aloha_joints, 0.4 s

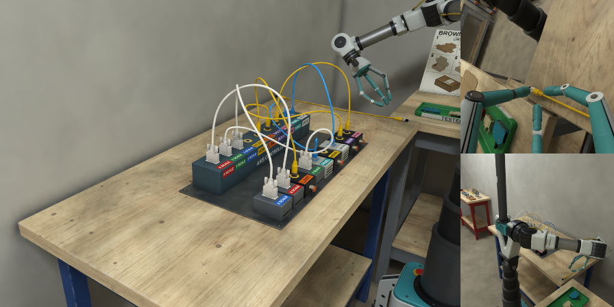R joints 89 54 -116 75 -55 106 -147, 364 -302 67, -75 23 -62, 59 -18 -79, 25, tips 0 -19 200, 16 9 200, -16 10 200. Torso joints 375. Base. Camera -23 1276 532, 52 -75 -41, -82 -58 0
[1.545, 0.944, -2.028, 1.301, -0.961, 1.842, -2.567, 0.14, 0.000, -0.019, 0.200, 0.016, 0.009, 0.200, -0.016, 0.010, 0.200, 0.375, 0.000, 0.000, 0.000]

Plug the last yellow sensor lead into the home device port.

[1.526, 0.796, -2.085, 1.243, -1.056, 1.910, -2.755, 0.14, 0.000, -0.019, 0.200, 0.016, 0.010, 0.200, -0.017, 0.010, 0.200, 0.373, 0.000, 0.000, 0.000]
